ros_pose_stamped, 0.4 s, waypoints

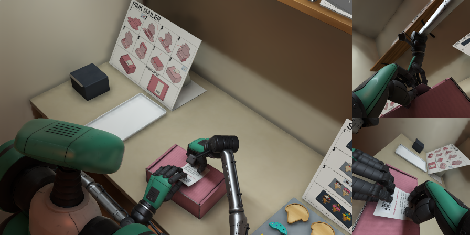R 555 -8 87, 0 3 -100, 29 96 3, 18, tips 16 31 123, 21 63 125, 4 65 124, -12 68 122, -28 70 110. L 475 -12 100, 95 2 -31, -31 -4 -95, 13, tips 15 -33 123, 21 -61 126, 4 -61 125, -12 -61 122, -28 -63 109. Base. Camera -252 -645 1250, 55 49 -68, 67 -74 0
right_pose: {position: {x: 0.5551, y: -0.0080, z: 0.0867}, orientation: {x: -0.144, y: -0.989, z: -0.013, w: 0.000}}
right_gripper: {position: 0.0178}
right_thumb: {thumb_x: 0.0157, thumb_y: 0.0313, thumb_z: 0.1230}
right_index: {index_x: 0.0205, index_y: 0.0635, index_z: 0.1248}
right_middle: {middle_x: 0.0039, middle_y: 0.0647, middle_z: 0.1244}
right_ring: {ring_x: -0.0125, ring_y: 0.0680, ring_z: 0.1217}
right_little: {little_x: -0.0277, little_y: 0.0699, little_z: 0.1096}
left_pose: {position: {x: 0.4750, y: -0.0119, z: 0.0998}, orientation: {x: -0.588, y: 0.558, z: -0.415, w: 0.414}}
left_gripper: {position: 0.0127}
left_thumb: {thumb_x: 0.0151, thumb_y: -0.0330, thumb_z: 0.1231}
left_index: {index_x: 0.0212, index_y: -0.0609, index_z: 0.1258}
left_middle: {middle_x: 0.0042, middle_y: -0.0606, middle_z: 0.1254}
left_ring: {ring_x: -0.0125, ring_y: -0.0608, ring_z: 0.1216}
left_little: {little_x: -0.0275, little_y: -0.0631, little_z: 0.1094}
base: {forward: 0.0000, left: 0.0000, turn_left: 0.000}

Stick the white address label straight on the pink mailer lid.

right_pose: {position: {x: 0.5553, y: -0.0082, z: 0.0760}, orientation: {x: -0.144, y: -0.989, z: -0.012, w: 0.004}}
right_gripper: {position: 0.0241}
right_thumb: {thumb_x: 0.0146, thumb_y: 0.0272, thumb_z: 0.1239}
right_index: {index_x: 0.0205, index_y: 0.0665, index_z: 0.1248}
right_middle: {middle_x: 0.0039, middle_y: 0.0662, middle_z: 0.1253}
right_ring: {ring_x: -0.0124, ring_y: 0.0675, ring_z: 0.1217}
right_little: {little_x: -0.0277, little_y: 0.0700, little_z: 0.1096}
left_pose: {position: {x: 0.4720, y: -0.0119, z: 0.0984}, orientation: {x: -0.587, y: 0.559, z: -0.415, w: 0.413}}
left_gripper: {position: 0.0165}
left_thumb: {thumb_x: 0.0150, thumb_y: -0.0291, thumb_z: 0.1252}
left_index: {index_x: 0.0211, index_y: -0.0609, index_z: 0.1258}
left_middle: {middle_x: 0.0042, middle_y: -0.0607, middle_z: 0.1253}
left_ring: {ring_x: -0.0125, ring_y: -0.0610, ring_z: 0.1217}
left_little: {little_x: -0.0273, little_y: -0.0633, little_z: 0.1094}
base: {forward: 0.0000, left: -0.0001, turn_left: 0.000}
